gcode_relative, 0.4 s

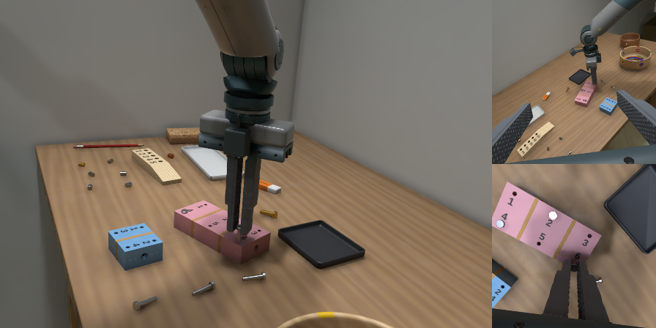R 611 -581 63, 0 0 -100, 0 -100 0, 11. L 602 -125 414, 20 -86 -47, -98 -19 -7, 128. Camera 11 -798 392, 89 32 -34, 36 -93 7

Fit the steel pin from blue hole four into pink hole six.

T1 G91 G1 X1.2 Y0.2 Z-16.5 A0.0 B0.0 C0.0 S0.0
